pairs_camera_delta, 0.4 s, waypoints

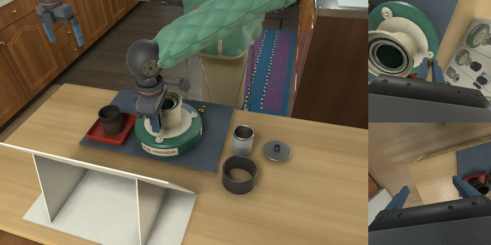R -411 -287 987, 6 73 68, 94 19 -29, 110. L -75 8 786, 6 73 68, -21 68 -70, 13. Camera 663, -6 -73 -68

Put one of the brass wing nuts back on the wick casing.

R: position x=+0 y=+0 z=+0 rotation rx=+0.0 ry=-0.1 rz=+0.0 | L: position x=+3 y=+21 z=+19 grip=-12
